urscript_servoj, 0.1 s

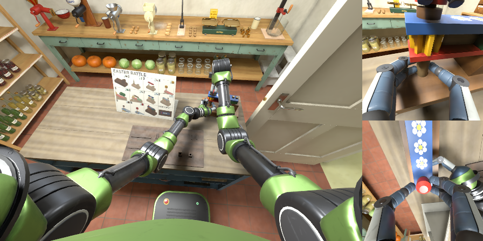R joints -7 39 75 -11 -75 -164, 743 -164 184, 0 0 -100, -99 17 0, 28, tips 0 -23 145, 12 22 147, -12 22 146. L joints -25 29 49 80 -41 13, 736 -161 77, 85 -40 -34, -43 -90 -1, 19, tips 0 19 145, 12 -18 146, -12 -17 145. Torso joints 648. Base. Camera 105 3 820, 54 3 -84, 6 -100 0
servoj([-0.1183, 0.6820, 1.3150, -0.1924, -1.3170, -2.8700]) # right
rq_move(198) # right
set_thumb([0.000, -0.023, 0.145]) # right
set_index([0.012, 0.022, 0.147]) # right
set_middle([-0.012, 0.022, 0.146]) # right
servoj([-0.4345, 0.5072, 0.8630, 1.3952, -0.7142, 0.2212]) # left
rq_move(216) # left
set_thumb([0.000, 0.019, 0.145]) # left
set_index([0.012, -0.018, 0.146]) # left
set_middle([-0.012, -0.017, 0.145]) # left
set_torso([0.648])
set_base([0.000, 0.000, 0.0000])

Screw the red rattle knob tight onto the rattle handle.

servoj([-0.1173, 0.6813, 1.3164, -0.1900, -1.3177, -2.8696]) # right
rq_move(201) # right
set_thumb([0.000, -0.022, 0.145]) # right
set_index([0.012, 0.020, 0.147]) # right
set_middle([-0.012, 0.020, 0.146]) # right
servoj([-0.4346, 0.5070, 0.8630, 1.3958, -0.7136, 0.2195]) # left
rq_move(246) # left
set_thumb([0.000, 0.001, 0.138]) # left
set_index([0.012, -0.001, 0.139]) # left
set_middle([-0.012, -0.002, 0.140]) # left
set_base([0.000, 0.000, -0.0004])
